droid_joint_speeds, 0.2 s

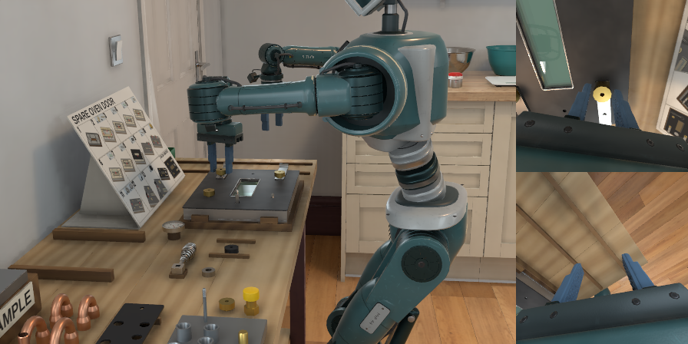R joints 78 67 -74 110 -93 96 56, 424 -321 127, 0 0 -100, -24 -97 0, 63. L joints 86 13 -93 87 86 -86 159, 457 -2 76, 0 0 -100, 100 -9 0, 35. Torso joints 392. Base. Camera -225 1559 558, 33 -90 -28, -94 -34 -2

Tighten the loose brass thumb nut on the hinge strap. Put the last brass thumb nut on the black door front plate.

[0.01, -0.26, 0.00, 0.06, -0.04, 0.06, -1.08, 0.64, 0.14, 0.20, 0.12, 0.27, 0.12, -0.16, 0.01, 0.68, 0.000, 0.000, 0.000, 0.00]
